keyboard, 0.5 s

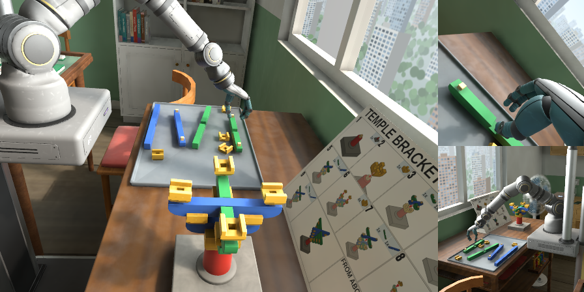R 97 418 909, 0 100 -1, 100 0 8, 27, tips 13 20 105, 20 59 106, 5 60 105. Base. Camera 493, 5 51 86, 100 -10 0

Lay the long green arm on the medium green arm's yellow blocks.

-
